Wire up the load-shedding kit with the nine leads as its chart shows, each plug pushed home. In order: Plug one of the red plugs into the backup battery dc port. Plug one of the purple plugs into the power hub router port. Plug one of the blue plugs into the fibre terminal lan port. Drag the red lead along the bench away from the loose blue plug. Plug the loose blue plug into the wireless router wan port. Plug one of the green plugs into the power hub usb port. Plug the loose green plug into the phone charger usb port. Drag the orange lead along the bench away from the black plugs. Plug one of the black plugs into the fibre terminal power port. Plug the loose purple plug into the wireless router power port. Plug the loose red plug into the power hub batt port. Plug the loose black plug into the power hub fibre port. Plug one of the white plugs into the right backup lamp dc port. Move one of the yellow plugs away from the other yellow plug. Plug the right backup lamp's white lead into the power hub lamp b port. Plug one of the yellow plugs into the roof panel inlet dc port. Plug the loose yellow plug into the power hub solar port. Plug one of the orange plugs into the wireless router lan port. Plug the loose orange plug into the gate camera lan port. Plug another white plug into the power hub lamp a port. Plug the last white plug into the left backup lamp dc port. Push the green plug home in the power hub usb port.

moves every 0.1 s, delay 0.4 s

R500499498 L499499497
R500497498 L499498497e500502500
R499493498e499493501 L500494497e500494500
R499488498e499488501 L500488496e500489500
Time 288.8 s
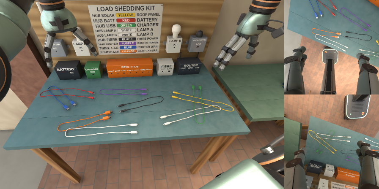C544 R582563359500600500410500457126t500425646i512574647m488574647e620522291 L442561361500600500590500543126t500575645i512426647m488426647e444521283 E475544

R500483498e499483501 L500483496e500485501
R500478498e498477500 L499479496e499484501
R500473498e497470499 L499473497e498490505
R499471498e496468498 L499472497e497493506
R499474498e498473500 L499475497e499485503
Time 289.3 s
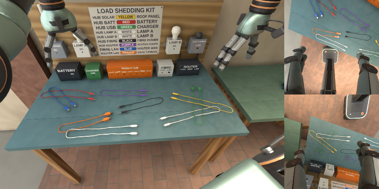C544 R582563359500600500410500457126t500425646i512574647m488574647e620522291 L442561361500600499590500543126t500575645i512426647m488426647e444521283 E475544

R500475498e499475500 L499477497e500479501
R500475498e499475500 L500476497e500480501
R500475498e498474500 L500475497e500479501
R499476497e499476501 L500476496e500477500
R499477497e499477501 L499478496e500476499
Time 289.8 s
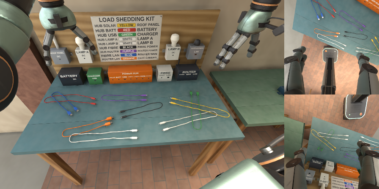C544 R582561359500600500410500457126t500425646i512574647m488574647e620520290 L442559361500600500590500543126t500575645i512426647m488426647e444525285 E475544

R500477498e499477501 L499478496e500477500
R500475498e498475500 L499476497e500480501
R500476498e499475501 L500476497e500478500
R499476498e499476501 L500477496e500477500
R499476498e499475501 L499476496e500478500
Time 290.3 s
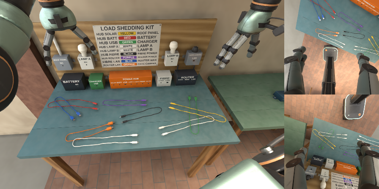C544 R582561359500600500410500457126t500425646i512574647m488574647e619520290 L442559361500600500590500543126t500575645i512426647m488426647e444525285 E475544

R500475498e499475500 L499476496e500478500
R500475497e499475500 L499477496e500479500
R499477497e499477501 L500478496e500477500
R499481498e501482502 L500482497e502470497
R500486498e502488503 L499486497e502471496
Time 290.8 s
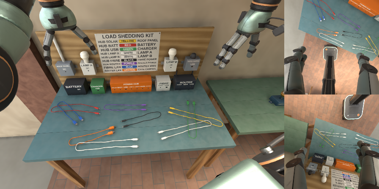C544 R582561359500600500410500457126t500425646i512574647m488574647e619520290 L442559361500600500590500543126t500575645i512426647m488426647e444525285 E475544

R500493498 L499492496
R500497498 L500497496
hold
hold
hold
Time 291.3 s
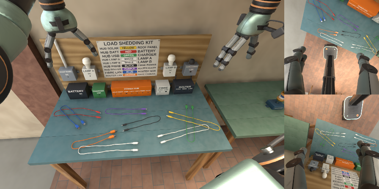C544 R582563359500600500410500457126t500425646i512574647m488574647e620523291 L442561361500600499590500543126t500575645i512426647m488426647e444522284 E475544

hold
hold
hold
hold
hold
hold
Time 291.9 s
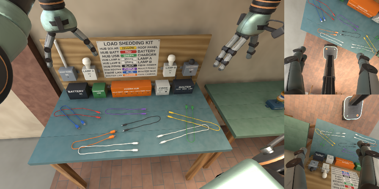C544 R582563359500600500410500457126t500425646i512574647m488574647e620522291 L442561361500600500590500543126t500575645i512426647m488426647e444522283 E475544

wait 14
R498500498500499501500
R496502498500498502500
R494504499500496503500
R491506500500494504500
R489509500499493505500
R486511500499491507500
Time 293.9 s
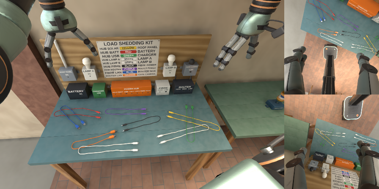C544 R581563359499600500410499457126t500425646i512574647m488574647e620522291 L442561361500600500590500543126t500575645i512426647m488426647e444522283 E475544

R484512500500490509500
R481513501500488510500
R480514501500487511500
R477516501501486513500
R474516500502486514500
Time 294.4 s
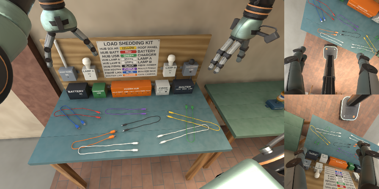C544 R576568360490599498417490445126t500425646i512574647m488574647e621526293 L442561361500600500590500543126t500575645i512426647m488426647e444522283 E475544

R472516499502486515500
R471516499503485517500
R470516499504485519500
R469515499505485520500
R468514499506486521500
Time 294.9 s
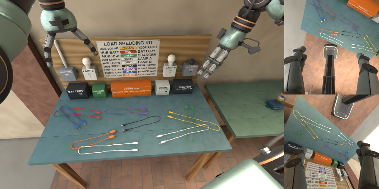C544 R563576361469595494437475427126t500425646i512574647m488574647e621533297 L442561361500600500590500543126t500575645i512426647m488426647e444522283 E475544

R468513499508487522500
R467511499509489523500e500529504
R469510500510491523500e500524502
R470509501511493523500e499527501
R472508502512495524500e499533500
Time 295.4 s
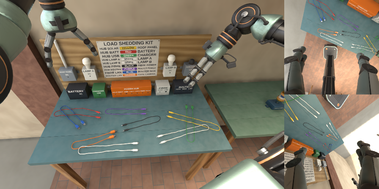C544 R546584362440579489470465411126t500425646i512574647m488574647e622547300 L442561361500600500590500543126t500575645i512426647m488426647e444522283 E475544

R474507503513498524500
R477507505514501522500
R481507507515504521500
R484509509515507521500
R488510510515510518500
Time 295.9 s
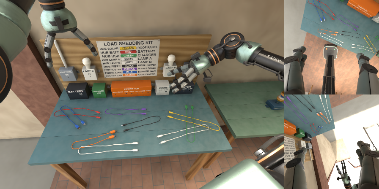C544 R529589364413549491496476403126t500425646i512574647m488574647e622562300 L442561361500600499590500543126t500575645i512426647m488426647e444522283 E475544

R492513511514513516500
R496516513513516513500
R500521514512518511500
R504525513511519507500
R508531512509522503500
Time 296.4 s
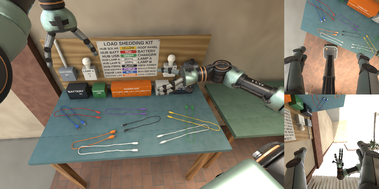C544 R520594370402515511489501401126t500425646i512574647m488574647e620579296 L442561361500600499590500543126t500575645i512426647m488426647e444522283 E475544

R511536510507523500500
R514541506505522497500
R516547505502523493500
R517547507497524490500
R517541510493524490500
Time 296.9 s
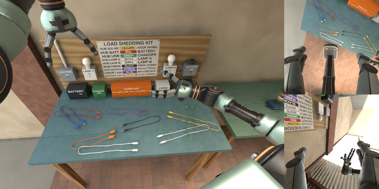C544 R522607379411496545455516412126t500425646i512574647m488574647e616596285 L442561361500600499590500543126t500575645i512426647m488426647e444522283 E475544

R516533512490522491500
R515530510487519492500
R513527506486517492500
R511523502485515493500
R509519500484514494500
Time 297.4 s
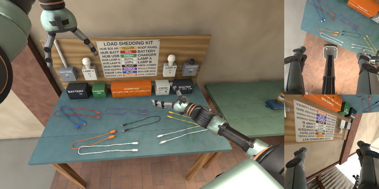C544 R531631386437509577426522437126t500425646i512574647m488574647e609609274 L442561361500600500590500543126t500575645i512426647m488426647e444522284 E475544

R507517498484512496500
R505516496483511496500
R504515493483509496500
R502514490483508496500
R500513486484507496500
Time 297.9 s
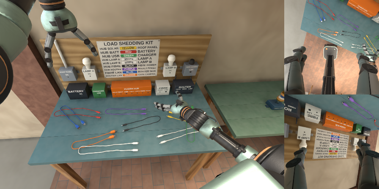C544 R538645389463537585413517455126t500425646i512574647m488574647e602615273 L442561361500600499590500543126t500575645i512426647m488426647e444522283 E475544

R499512483484506496500
R498511481484504496500
R497508480484503496500
R496507479484502497500
R495505478484501497500
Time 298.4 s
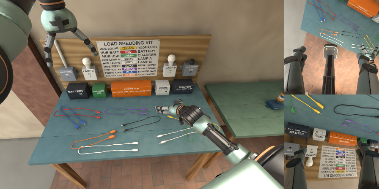C544 R540654384479563574407511464126t500425646i512574647m488574647e596619274 L442561361500600499590500543126t500575645i512426647m488426647e444522283 E475544

R495504478485501497500
R495502477486500497500
R495501478487499497500
R495500478488499497500
R496499479489499498500
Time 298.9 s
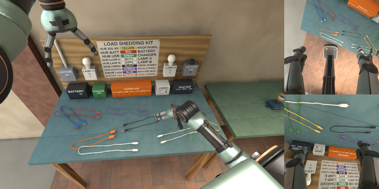C544 R538659373486583554406506465126t500425646i512574647m488574647e591622277 L442561361500600500590500543126t500575645i512426647m488426647e445522283 E475544

R496498480489499498500
R496497481490498498500
R496497483491498498500
R498497485492498498500
R499496487493498498500
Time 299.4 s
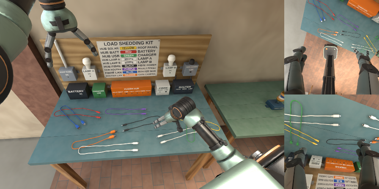C544 R536660362489593534407503463126t500425646i512574647m488574647e586624278 L442561361500600500590500543126t500575645i512426647m488426647e445522284 E475544

R499496489494498498500
R500497491495498498500
R501498493496498498500
R501498495497499499500
R500498496498499499500
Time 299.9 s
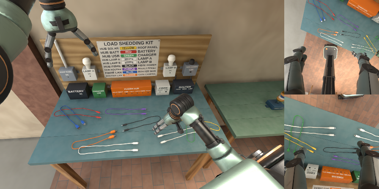C544 R535659354492598520409500460126t500425646i512574647m488574647e583625280 L442561361500600500590500543126t500575645i512426647m488426647e445522283 E475544

hold
hold
hold
hold
R500498498
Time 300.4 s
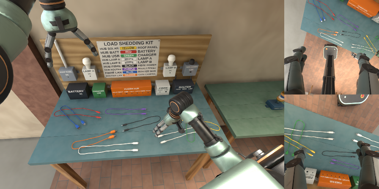C544 R535659352494599514410500457126t500425646i512574647m488574647e582625281 L442561361500600500590500543126t500575645i512426647m488426647e445522283 E475544

hold
R500498497
hold
hold
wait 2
L499501497501501500500
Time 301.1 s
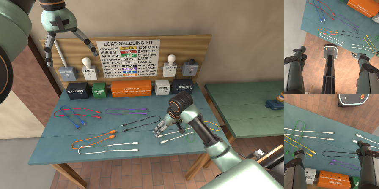C544 R535658351494599514410500457126t500425646i512574647m488574647e582625281 L442561361500600500590500543126t500575645i512426647m488426647e445522283 E475544

L499503499501502499500
L499505500501503498500
L499508501501505498500
L498510503502506497500
L498512504502508497500
L498514505503509496500e492525510
L498517506503510496500e492530509
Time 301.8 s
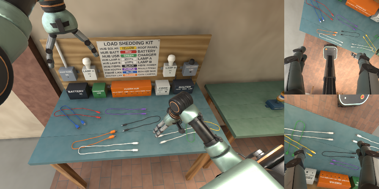C544 R535658351494599514410500457126t500425646i512574647m488574647e582625281 L442563362502600501592498538126t500575645i512426647m488426647e444523284 E475544

L497520507503511495500e492528507
L497521507504512495500e492527505
L497523506505513495500e493528504
R500499498 L497526505506514495500
L496527505506514495500
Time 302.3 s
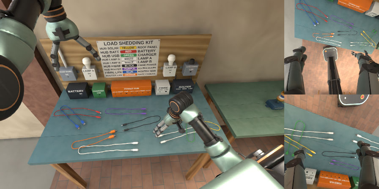C544 R535658351494599514410500457126t500425646i512574647m488574647e582625281 L442571367509599504597490522126t500575645i512426647m488426647e441534287 E475544

L495531504507515495500
L494532502508515496500
L494535500509516496500
L494535499509516496500
L494536497509516497500
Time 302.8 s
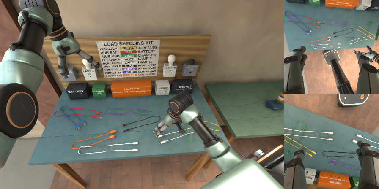C544 R535658351494599514410500457126t500425646i512574647m488574647e582625281 L440585372520597510598480495126t500575645i512426647m488426647e437551289 E475544

L491537494510516498500
L483539488511517499500
L470540483511519502500
L460539478511520505500
L456538473510520507500
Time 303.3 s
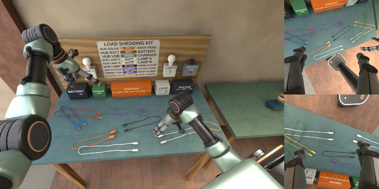C544 R535658351494599514410500457126t500425646i512574647m488574647e582625281 L437605372530594519591478464126t500575645i512426647m488426647e435574286 E475544

L457537469509520508500
L460536466509521509500
L462534463508522511500
L464533460507522512500
R500499499 L467530458506523512500
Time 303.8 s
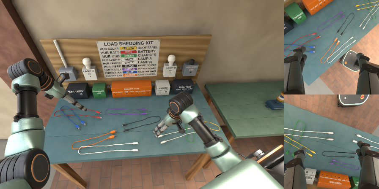C544 R535658351494599514410500457126t500425646i512574647m488574647e583625281 L418626361530592525572495431126t500575645i512426647m488426647e427596275 E475544

L470529456505524513500
L473526455504525513500
L476523455503525513500
L479520455502526513500
L483517456501526513500
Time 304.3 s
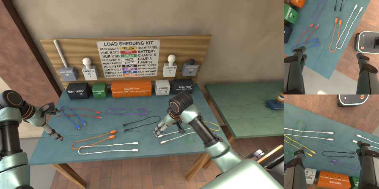C544 R535658351494599514410500457126t500425646i512574647m488574647e582625281 L399643341521594527537518409126t500575645i512426647m488426647e420613257 E475544

L487514456500526513500
L489512458500526512500
L491510459499526511500
L494508462498525510500
L496506465498524509500
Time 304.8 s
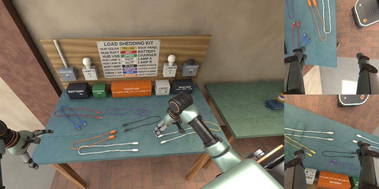C544 R535658352494599514410500457126t500425646i512574647m488574647e582625281 L388654318510597523487525404126t500575645i512426647m488426647e416623236 E475544

L498504468498523509500
L499503470498522508500
L501502473497521507500
L502501476497519506500
L502500477497518506500
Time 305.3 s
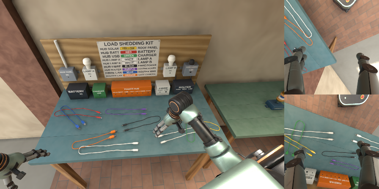C544 R535658352494599514410500457126t500425646i512574647m488574647e582625281 L385658299501598519443516420126t500575645i512426647m488426647e413626218 E475544

L502499481498515505500
L503499484498513504500
L503499487498511503500
L502500488498509502500
L502499492499507501500
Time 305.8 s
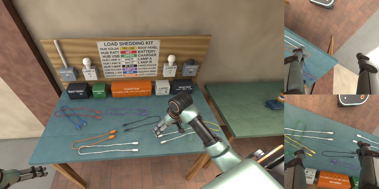C544 R535658352494599514410500457126t500425646i512574647m488574647e582625282 L385659287495599515417505444126t500575645i512426647m488426647e411626206 E475544

L502499494499504501500
L501499497500502501500
hold
L500499499
hold
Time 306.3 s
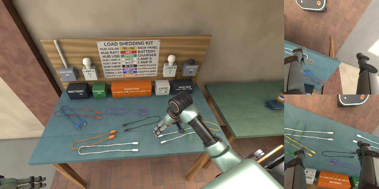C544 R535658352494599514410500457126t500425646i512574647m488574647e582625282 L386659282494599513410500457126t500575645i512426647m488426647e411625201 E475544

hold
hold
hold
L501499498
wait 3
B503500497
B512500487
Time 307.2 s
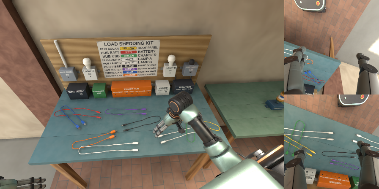C544 R535658352494599514410500457126t500425646i512574647m488574647e582625282 L386659281493599514410500457126t500575645i512426647m488426647e410625200 E475544

L500499500 B525499471
B538497457
R499502505499500500500 B550496444
B556496438
B558496434
B555495437
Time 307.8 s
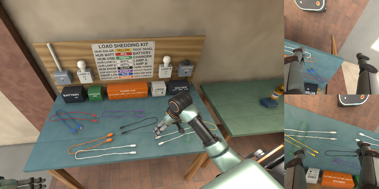C544 R535658353494599515410501457126t500425646i512574647m488574647e581626285 L386658283493599515410500457126t500575645i512426647m488426647e410625203 E475544

L503497496500500500500 B549496443
B541497452
B528498468
B514499483
hold
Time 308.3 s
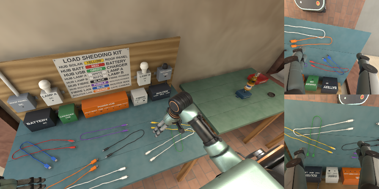C544 R536659351494599513410500457126t500425646i512574647m488574647e584625280 L387659281494599513410500457126t500575645i512426647m488426647e411625199 E475544

hold
hold
hold
L499501504
hold
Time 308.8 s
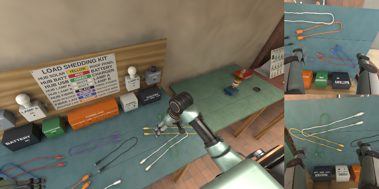C544 R536658351494599513410500457126t500425646i512574647m488574647e583625281 L387658280494599513410500457126t500575645i512426647m488426647e410624199 E475544

hold
hold
hold
hold
E504502
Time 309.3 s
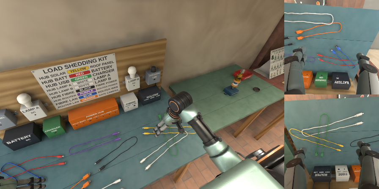C544 R535659352494599513410500457126t500425646i512574647m488574647e582625281 L386659281494599513410500457126t500575645i512426647m488426647e410625200 E475544

E524513
E553529
E580544
E590550
E578543
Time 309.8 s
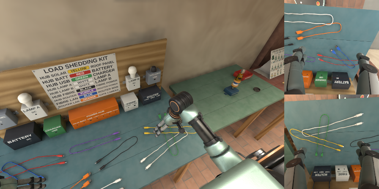C545 R538658351494599514409500459126t500425646i512574647m488574647e583625280 L387658284494599514409500459126t500575645i512426647m488426647e409625202 E476545

E550528
hold
hold
hold
hold
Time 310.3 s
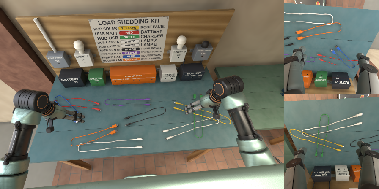C557 R581654331500599515400500497126t500425646i512574647m488574647e596621248 L416655327500599515400500497126t500575645i512426647m488426647e405621243 E498557

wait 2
R501507487499500500500 L502502499500490500500t500494500i500506500m500506500
R502517474498500500500 L504505499499478500500t500488500i500512500m500512500
R503527461496500500500 L507508498499469500500t500489500i500511500m500511500
R504531454495500500500 L508508497499465500500t500491500i500511500m500511500
R504535449495500500500 L508509498499462500500t500493500i500511500m500511500
